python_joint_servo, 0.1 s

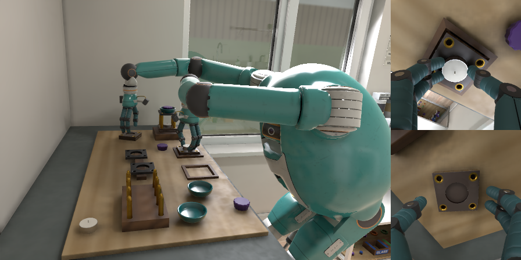R joints 115 73 -87 68 102 -84 -52, 624 -374 64, -1 -1 -100, 31 95 -1, 86, tips 0 -52 146, 12 51 147, -12 51 147. L joints 122 9 -74 79 -91 91 42, 395 -185 47, 0 1 -100, 59 -81 -1, 32, tips 0 25 146, 12 -24 147, -12 -24 147. Torso joints 341. Base. Camera 527 839 407, -15 -95 -28, -99 14 5
right.servo_j([2.008, 1.269, -1.516, 1.182, 1.776, -1.474, -0.904])
right.gripper.move(0.086)
right.move_thumb(0.000, -0.052, 0.146)
right.move_index(0.012, 0.051, 0.147)
right.move_middle(-0.012, 0.051, 0.147)
left.servo_j([2.134, 0.163, -1.293, 1.383, -1.589, 1.591, 0.737])
left.gripper.move(0.032)
left.move_thumb(0.000, 0.025, 0.146)
left.move_index(0.012, -0.024, 0.147)
left.move_middle(-0.012, -0.024, 0.147)
torso.move(0.341)
base.move(0.000, 0.000, 0.000)

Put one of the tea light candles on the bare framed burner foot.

right.gripper.move(0.087)
left.servo_j([2.134, 0.163, -1.293, 1.383, -1.588, 1.592, 0.738])
left.gripper.move(0.035)
left.move_thumb(0.000, 0.027, 0.146)
left.move_index(0.012, -0.027, 0.147)
left.move_middle(-0.012, -0.027, 0.147)
